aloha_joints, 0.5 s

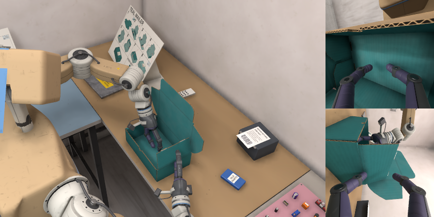R joints 57 60 -108 108 43 17 60, 436 -162 115, 58 81 12, -7 -10 99, 60, tips 0 -39 146, 0 38 146. L joints 93 6 -99 68 -57 16 63, 457 -10 28, -1 -46 -89, 6 88 -46, 31, tips 0 23 145, 0 -25 147. Torso joints 418. Base. Camera -59 -659 1019, 47 56 -68, 78 -62 3
[1.618, 0.108, -1.721, 1.184, -0.997, 0.284, 1.093, 0.25, 0.000, 0.023, 0.145, 0.000, -0.025, 0.147, 0.990, 1.044, -1.889, 1.882, 0.752, 0.305, 1.047, 0.48, 0.000, -0.039, 0.146, 0.000, 0.038, 0.146, 0.418, 0.000, 0.000, 0.000]

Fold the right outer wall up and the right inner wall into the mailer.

[1.599, 0.109, -1.725, 1.180, -0.983, 0.278, 1.085, 0.37, 0.000, 0.039, 0.149, 0.000, -0.025, 0.147, 1.007, 1.021, -1.932, 1.854, 0.764, 0.293, 1.052, 0.53, 0.000, -0.044, 0.146, 0.000, 0.040, 0.146, 0.418, 0.000, 0.000, 0.000]
